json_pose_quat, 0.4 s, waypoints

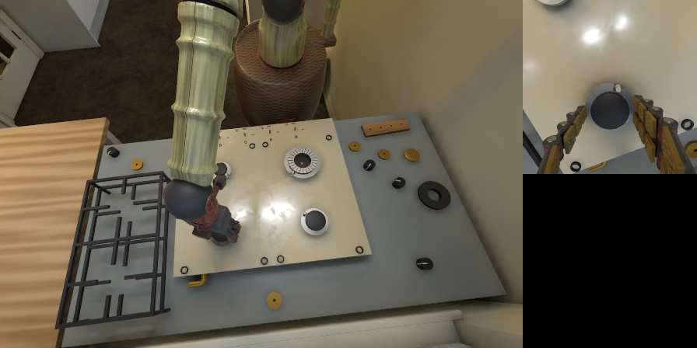R 622 -303 91, 0 0 -100, 43 90 0, 70. Base. Camera 781 -193 747, -42 5 -91, 18 98 -4
{"arm": {"position": [0.622, -0.303, 0.091], "rotation": [0.001, -0.222, -0.975, 0.001], "gripper": 0.070}, "base": [0.000, 0.000, 0.000]}

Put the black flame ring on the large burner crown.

{"arm": {"position": [0.622, -0.300, 0.109], "rotation": [0.001, -0.222, -0.975, 0.000], "gripper": 0.110}}
